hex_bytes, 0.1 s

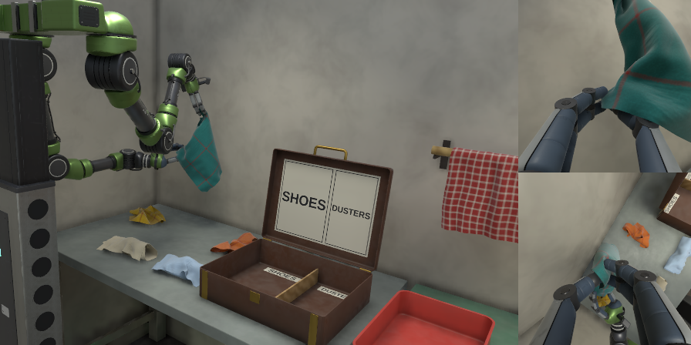R -236 199 1937, 36 92 12, 2 12 -99, 0, tips 0 -2 146, 12 6 148, -12 5 147. L -335 383 2006, 80 -36 49, 60 54 -59, 0, tips 0 6 146, 12 -4 148, -12 -3 147. Base. Camera 1532, 1 23 97, 100 -5 0

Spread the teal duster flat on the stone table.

82F80E82F88F7B67E7FFF8008008008008008008008008008027CF8197A37EB87AFF8800800800800800800800800800800800800
